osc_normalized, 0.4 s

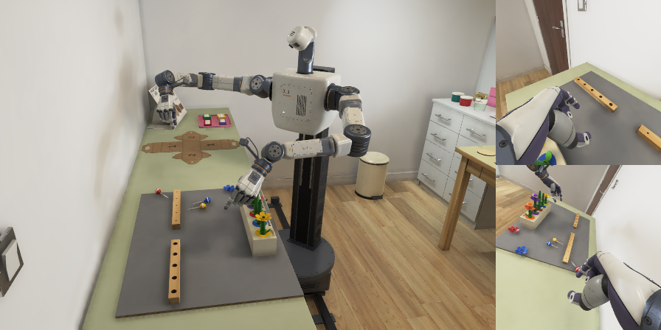R 470 -450 276, -10 16 -98, 84 54 0, 17, tips 15 24 125, 15 70 125, 6 43 74, -10 40 66, -21 39 60. L 758 97 180, 23 -53 -82, -92 -38 -1, 35, tips 15 -13 125, 15 -81 126, 6 -43 74, -10 -40 66, -22 -39 60. Base. Camera 1625 765 806, -75 -52 -41, -57 82 1

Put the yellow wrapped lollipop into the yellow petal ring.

[0.000, 0.000, 0.000, 0.000, 0.000, 0.000, 0.63, 0.000, 0.000, 0.000, 0.000, 0.000, 0.000, 0.000, 0.000, 0.000, 0.000, 0.000, 0.000, 0.000, 0.000, 0.000, -0.199, -0.503, -0.067, 0.001, 0.001, 0.184, 0.27, 0.000, 0.000, 0.000, 0.000, 0.000, 0.000, 0.000, 0.000, 0.000, 0.000, 0.000, 0.000, 0.000, 0.000, 0.000, 0.000, 0.000, 0.000]
